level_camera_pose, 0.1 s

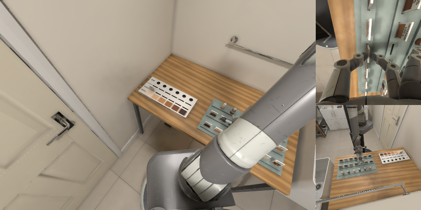R 442 817 320, 6 99 9, 56 -11 82, 2, tips 0 -13 176, 30 121 160, 0 12 178, -30 119 162. Base. Camera 893, 0 84 55, 100 0 0
R610704330506599509556489582002t500500500i500500500m500500500r500500500 B500500500

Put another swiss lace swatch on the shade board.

R610704330506599509556489582000t500513493i500494505m500479489r500496503
